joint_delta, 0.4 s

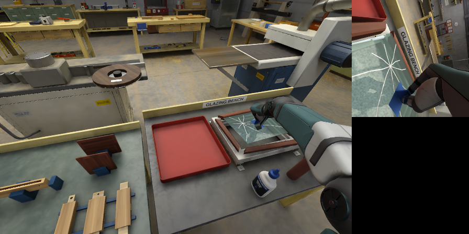R joints -41 35 75 24 -42, 605 457 129, 46 -14 -88, 29 96 0, 0, tips 15 41 123, 17 51 125, 6 45 63. Torso joints 485. Base. Head 59 43. Camera -16 244 622, 38 62 -68, 85 -52 0

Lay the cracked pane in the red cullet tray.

R474460534508545500t505532482i507468480m500500500
